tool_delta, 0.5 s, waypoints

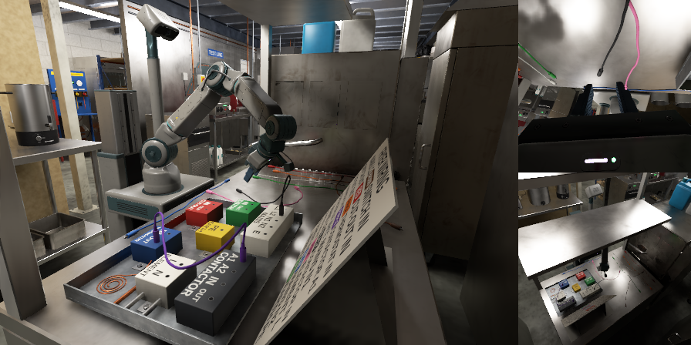R -22 265 893, -37 77 52, -58 25 -78, 37. Base. Camera 356, 0 28 96, 100 -1 0

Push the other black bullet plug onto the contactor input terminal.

R489482561490471525500
